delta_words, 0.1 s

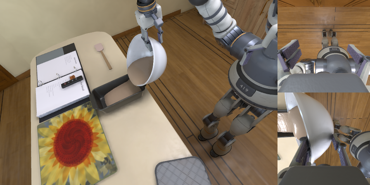R 12 404 557, 11 99 6, 90 -13 42, 45. L 299 366 289, 0 100 0, -44 0 90, 120. Camera 656, -11 80 59, 99 13 0

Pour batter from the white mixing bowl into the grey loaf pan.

R right 1 up 5 tipleft 1 close 1 L right 1 tipaway 0
